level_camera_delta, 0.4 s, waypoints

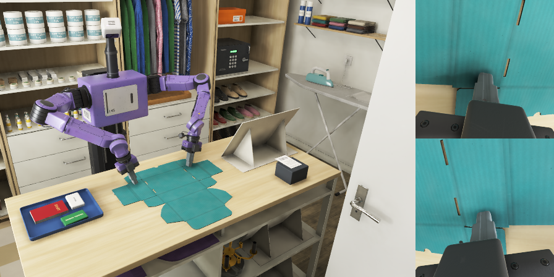R -314 905 1380, 29 95 5, -76 26 -60, 0. L -65 906 1558, -13 96 -26, -80 -25 -54, 0. Base. Camera 923, 2 44 90, 100 -4 0

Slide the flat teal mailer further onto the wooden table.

R474506507507495507501 L464508518508496506501 B500500500
